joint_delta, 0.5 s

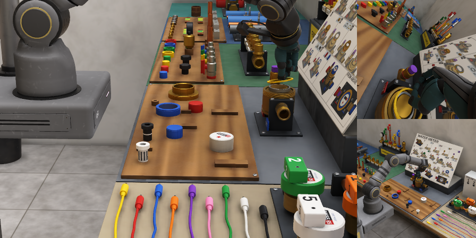R joints 0 44 -15 75 54 60 -96, 589 21 916, 0 0 -100, 50 87 0, 0, tips 15 31 90, 17 43 92, 5 36 56. Torso joints 530. Base. Camera 389 -1261 1264, -3 95 -32, 100 3 0

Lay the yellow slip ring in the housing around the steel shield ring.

R501502503509505488492501t501502499i500497499m500500500
